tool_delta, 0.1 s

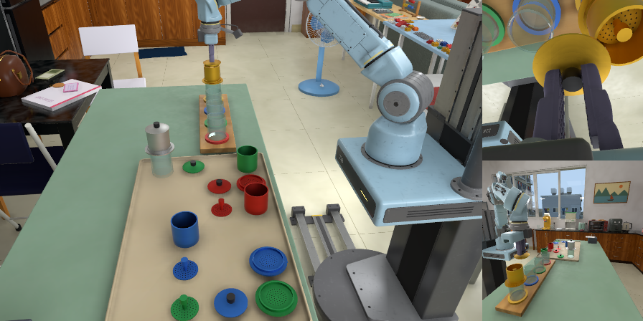R -101 408 1293, 0 100 1, -9 -1 100, 14. Base. Camera 1428, 0 54 84, 100 0 0

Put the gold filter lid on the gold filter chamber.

R500539504500500500486
